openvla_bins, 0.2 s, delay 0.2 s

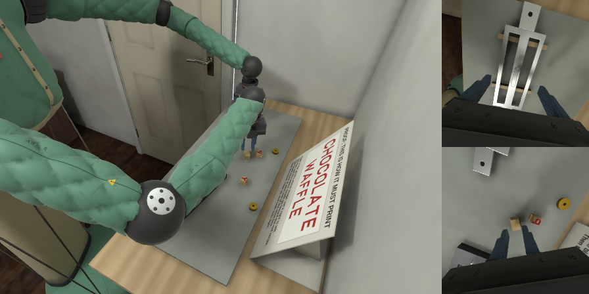R 104 -3 950, 0 74 68, 100 -5 5, 28. L 121 -166 1129, -1 74 68, 89 31 -33, 98. Base. Camera 709, 1 -74 -67

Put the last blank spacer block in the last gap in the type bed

128 131 132 128 124 125 65 128 128 128 128 128 128 228 128 128 128
